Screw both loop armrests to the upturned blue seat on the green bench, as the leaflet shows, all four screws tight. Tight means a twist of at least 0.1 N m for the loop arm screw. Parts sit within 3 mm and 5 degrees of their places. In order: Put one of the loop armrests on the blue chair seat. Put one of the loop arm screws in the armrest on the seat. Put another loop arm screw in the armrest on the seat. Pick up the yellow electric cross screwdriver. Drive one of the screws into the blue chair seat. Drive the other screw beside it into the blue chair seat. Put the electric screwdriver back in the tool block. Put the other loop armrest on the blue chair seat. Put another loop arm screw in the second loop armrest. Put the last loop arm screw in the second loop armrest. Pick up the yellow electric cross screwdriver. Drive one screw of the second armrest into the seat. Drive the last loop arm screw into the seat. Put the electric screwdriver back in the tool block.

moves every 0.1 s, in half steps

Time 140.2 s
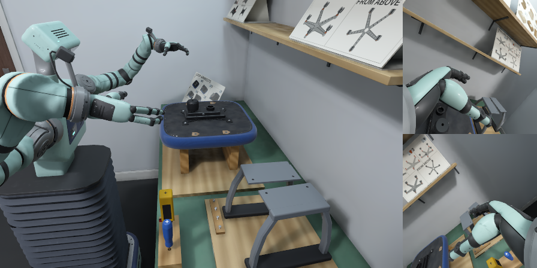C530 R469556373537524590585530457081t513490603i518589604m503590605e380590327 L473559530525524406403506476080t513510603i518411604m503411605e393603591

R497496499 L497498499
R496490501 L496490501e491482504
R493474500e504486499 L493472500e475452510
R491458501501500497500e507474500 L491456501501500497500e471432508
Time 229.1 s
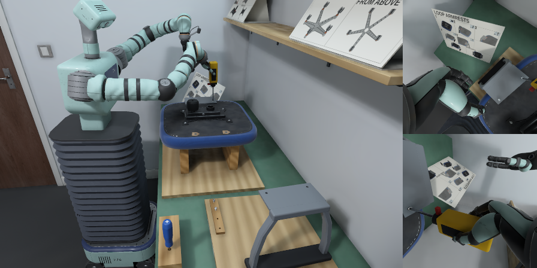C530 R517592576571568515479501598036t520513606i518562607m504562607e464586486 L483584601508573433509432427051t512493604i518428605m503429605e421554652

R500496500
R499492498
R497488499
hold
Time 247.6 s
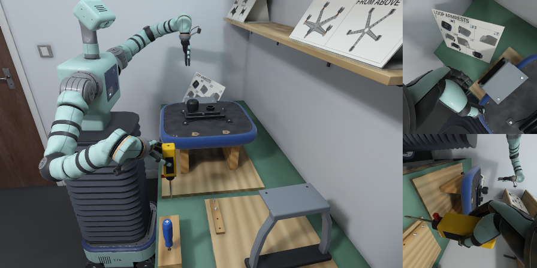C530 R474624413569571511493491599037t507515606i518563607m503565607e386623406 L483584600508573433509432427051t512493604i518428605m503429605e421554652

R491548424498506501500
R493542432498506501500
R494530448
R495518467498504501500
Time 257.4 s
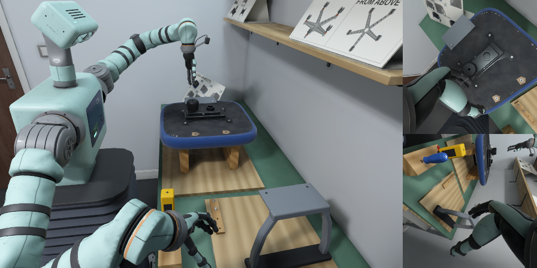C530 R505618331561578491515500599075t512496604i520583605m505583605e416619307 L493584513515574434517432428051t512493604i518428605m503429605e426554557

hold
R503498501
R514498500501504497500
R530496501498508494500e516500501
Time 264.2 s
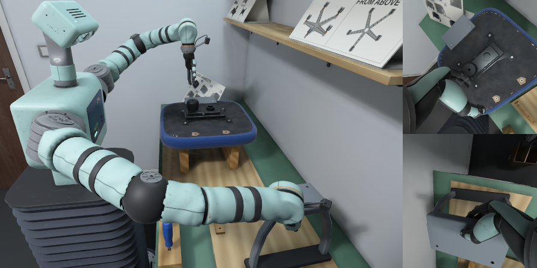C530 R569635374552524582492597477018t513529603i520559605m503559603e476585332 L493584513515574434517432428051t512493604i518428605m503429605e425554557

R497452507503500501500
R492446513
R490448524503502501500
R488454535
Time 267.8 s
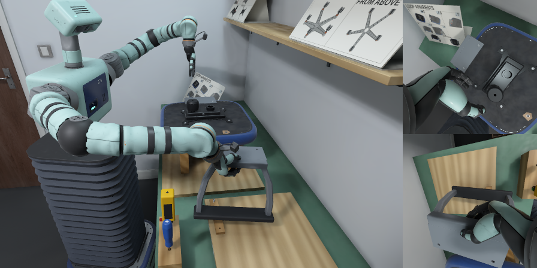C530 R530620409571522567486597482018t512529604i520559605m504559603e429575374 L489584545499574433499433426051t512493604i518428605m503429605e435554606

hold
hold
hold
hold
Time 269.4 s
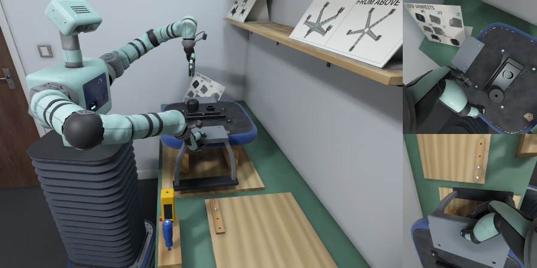C530 R504627457560518578494598481018t512529604i520559605m503559603e431574377 L489584546499574432499432426051t512493604i518428605m503429605e435554606

R491530543497498499500e529518528
R491528526e519514521
R492518513497500499500e512512514
R495510503e507510507
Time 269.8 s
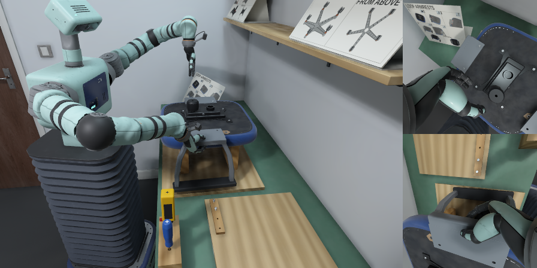C530 R503634464560520578495598479018t512529604i520559605m503559603e436577381 L489584546499574432499432426051t512493604i518428605m503429605e434554606

R496508501e506508505
R497504502
R497504502
R497506502
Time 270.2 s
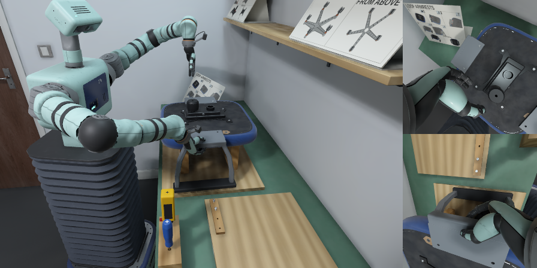C530 R503636465560520578495598480018t513529604i520559605m503559603e437579382 L489584546499574432499432426051t512493604i518428605m503429605e435554606

hold
hold
hold
R497492499
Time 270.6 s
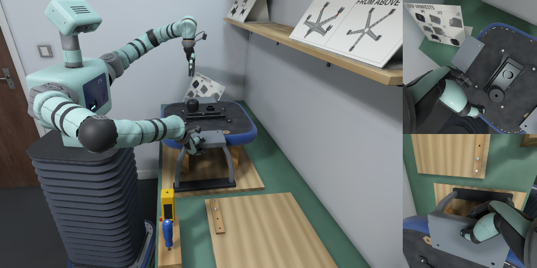C530 R503636465560519578495598480018t513529604i520559605m503558603e437579382 L489584546499574432499432426051t512493604i518428605m503429605e435554606

R497488499
R500486500
R504486502
R513490505499500498500
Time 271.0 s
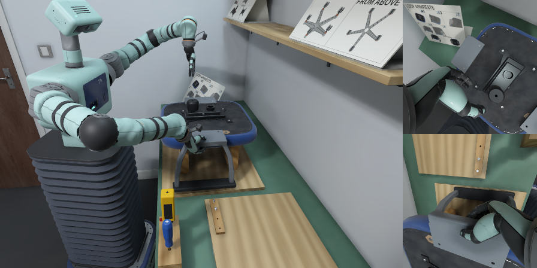C530 R504635465560520578494598479018t513529604i520559605m503559603e437578382 L489584546499574432499432426051t512493604i518428605m503429605e435554606

R523494509
R528496512497502499500
R528494510
R520494508
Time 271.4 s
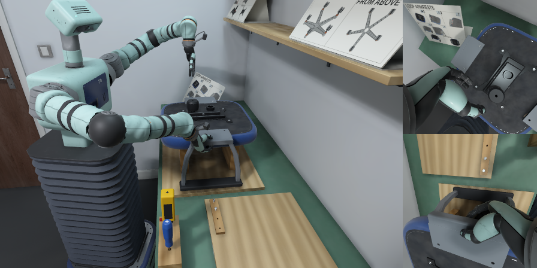C530 R511635467560521577494597478018t513529604i520560605m503559603e441579387 L489584547499574432499432426051t512493604i518428605m503429605e435554606

R511494505
R503498501
R499500498
R496502498
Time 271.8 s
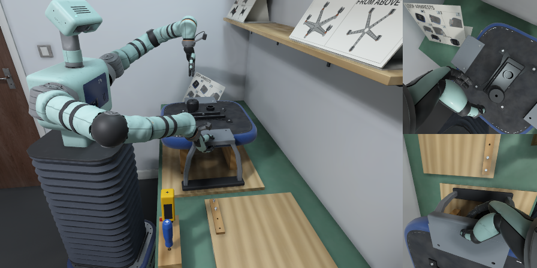C530 R513636468561521577495597478018t513529604i520560605m503559603e442580388 L489584547499574432499432426051t512493604i518428605m503429605e434554606

R496502498
hold
hold
R497500499t503518493i499489497m500490496
Rt501506498i500496499m500496499
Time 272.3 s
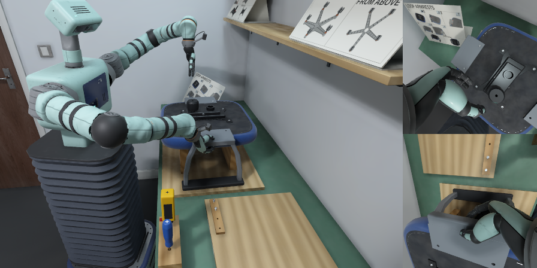C530 R513636468561520577495597478018t513528604i520559605m503558603e442580388 L489584547499574432499432426051t512493604i518428605m503429605e435554606

Rt499500500i500501500m500501500
R497498499t499499500i500502500
Rt500499500i500502500m500502500
Rt500499500i500503500m500503500
Rt500493500i500506501m500506501
Rt499482500i500511501m501513502
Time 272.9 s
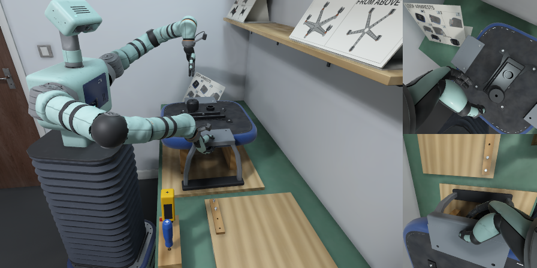C530 R513636468561521577495597478027t513524604i520564605m503562603e442580388 L489584547499574432499432426051t512493604i518428605m503429605e435554606

Rt500480500i500510501m501512502
Rt500487500i500506500m502508501
Rt500495500i500501499m501501500
Ri500499499m501498500
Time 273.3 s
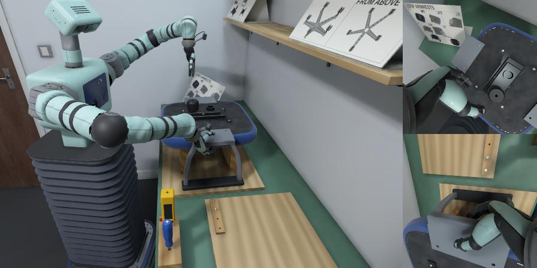C530 R513637468561521577495597478054t513507604i520573606m505574605e442580388 L489584547499574432499432426051t512493604i518428605m503429605e435554606

Ri500499500
hold
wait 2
R498496497
R496494481
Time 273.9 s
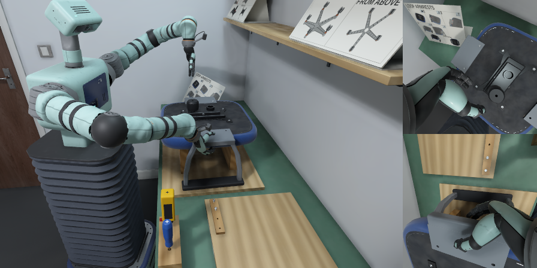C530 R513636467561521577495597478052t513507604i520572606m505571605e442580388 L489584547499574432499432426051t512493604i518428605m503429605e435554606

R496490462
R494488453
R496482452
R497462463
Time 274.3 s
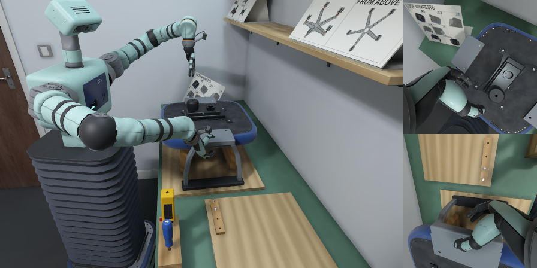C530 R512634459561521577495597478052t513507604i520572606m505571605e437578382 L489584546499574432499432426051t512493604i518428605m503429605e435554606

R496444481e487464487
R497436492
R497438499
R498450501
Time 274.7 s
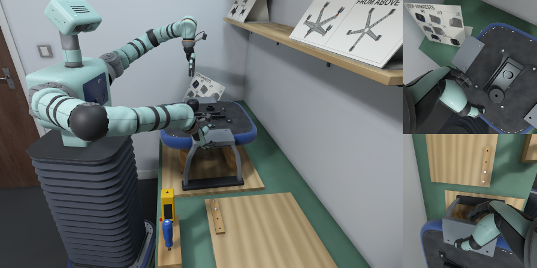C530 R512622456561521577495597478052t513507604i520572606m505571605e434570380 L489584547499574432499432426051t512493604i518428605m503429605e435554606

R498464501
R497480499
hold
hold
hold
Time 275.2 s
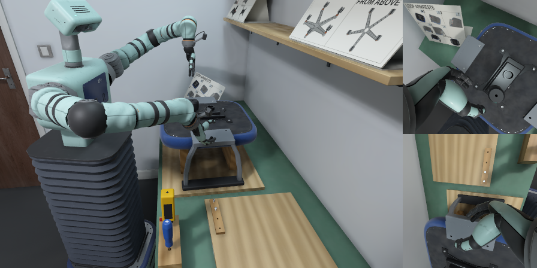C530 R512617456561521577495597478052t513507604i520572606m505571605e434568380 L489584547499574432499432426051t512493604i518428605m503429605e435554606

hold
hold
R499498498
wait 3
R497496499502502499500
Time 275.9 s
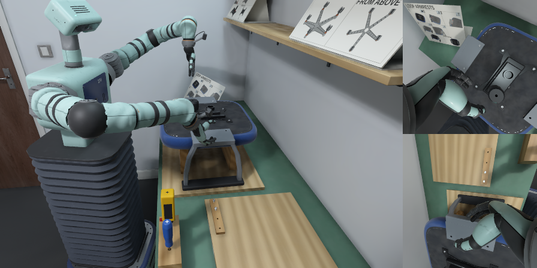C530 R512617456561521577495597478052t513507604i520572606m505571605e434568380 L489584546499574432499432426051t512493604i518428605m503429605e435554606

R504490499508506502500
R516480499521514505500
R527468496536524510500
R540454487552534515500
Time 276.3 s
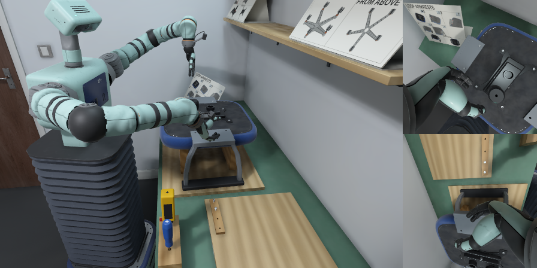C530 R516613456568512572489599494052t513507604i520572606m505571605e434571380 L489584547499574432499432426051t512493604i518428605m503429605e435554606

R553440478567544520500
R561430465581552522500
R564420456593552523500e497536495
R559414462602546518500e500538500
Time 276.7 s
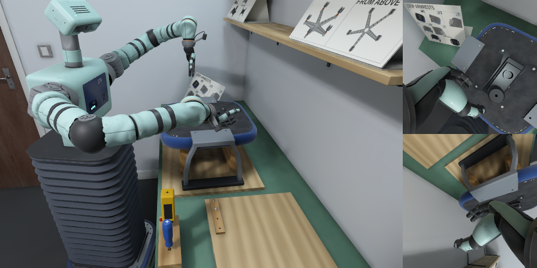C530 R533595447592489538483574565052t513507604i520572606m505571605e434578379 L489584546499574432499432426051t512493604i518428605m503429605e435554606

R548408484599538507500e510542510
R532406512591530496500e515538519
R520412530585528490500e521536527
R513430530578532493500
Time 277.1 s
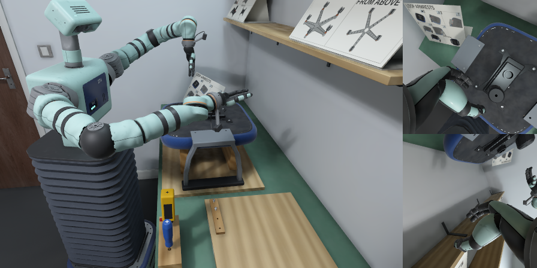C530 R541576448597475501503514599052t513507604i520572606m505571605e437584382 L489584546499574432499432426051t512493604i518428605m503429605e435554606

R512458518571538505500e527536540
R509486503565542516500e525536541
R505510482549546529500e521524534
R499524457532544539500e510508518
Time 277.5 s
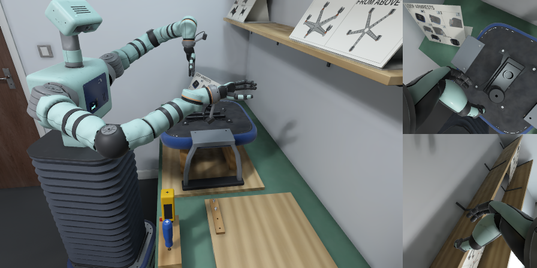C530 R543576445593499462537477590052t513507604i520572606m505571605e441590389 L489584547499574432499432426051t512493604i518428605m503429605e435554606

R495524436513536544500e499492498
R489518423501526548500e494474485
R480518424495518549500e490468478
R471518437493510551500e489470481
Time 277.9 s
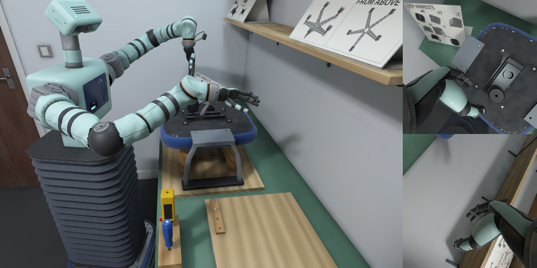C530 R540582428579530446558494581052t513507604i520572606m505571605e440586386 L489584546499574432499432426051t512493604i518428605m503429605e435554606

R466522458507508553500e495484493
R468536493543518556500e517516525
R480550524574536551500e531556556
R488562535581548544500e533570569
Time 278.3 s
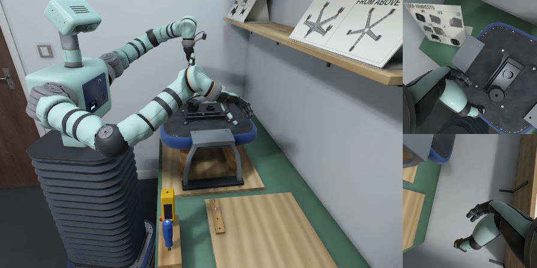C530 R534593429549575456574491567052t513507604i520572606m505571605e442589390 L489584546499574432499432426051t512493604i518428605m503429605e435554606

R488568532573550540500e525568568
R484566526562548538500e514564563
R480562521553542534500e508554555
R479556519542534529500e503544547
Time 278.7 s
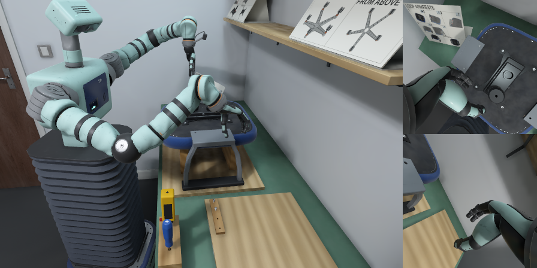C530 R530607435517597483593490536052t513507604i520572606m505571605e445603403 L489584547499574432499432426051t512493604i518428605m503429605e435554606

R481546515531528525500e502534538
R485534510521520520500e500522529
R490520507512512511500e502512518
R494506502505506504500e501504509
